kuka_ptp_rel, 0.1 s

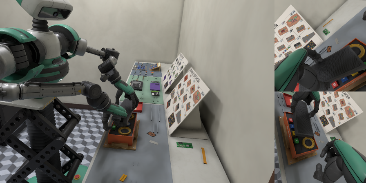R joints 103 84 -112 130 76 -42 10, 407 -216 928, 0 1 -100, 77 64 0, 10, tips 18 29 107, 18 64 108, 6 44 74, -10 41 66, -21 39 60. L joints 74 31 -84 121 35 -89 81, 427 -4 925, 0 0 -100, -100 9 0, 63, tips 15 -7 125, 24 -83 126, 7 -87 125, -10 -43 56, -22 -42 51. Torso joints 275. Base. Camera 510 -843 1347, -3 93 -37, 100 6 5

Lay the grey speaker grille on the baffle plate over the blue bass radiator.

R: PTP_REL {A1 0.01, A2 0.01, A3 0.01, A4 0.08, A5 -0.09, A6 -0.04, A7 0.10}
R: GRIP(9.9)
L: PTP_REL {A1 -0.01, A2 0.07, A3 0.01, A4 0.10, A5 -0.01, A6 -0.01, A7 0.02}
L: GRIP(48.7)
SET_base({forward 2.2, left -14.2, turn_left 0.64})
